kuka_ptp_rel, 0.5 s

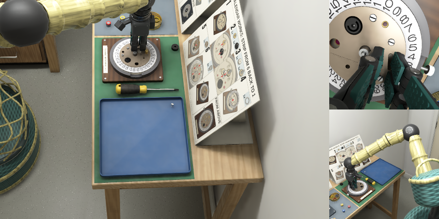R joints 138 32 31 105 -52 -60 -134, 727 -231 55, -2 0 -100, 9 100 0, 14. Torso joints 555. Camera 477 -1299 1396, 18 50 -85, 97 -23 7

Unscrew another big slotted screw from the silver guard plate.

PTP_REL {A1 3.76, A2 -6.16, A3 -6.16, A4 -1.00, A5 9.04, A6 4.11, A7 31.53}
GRIP(17.9)
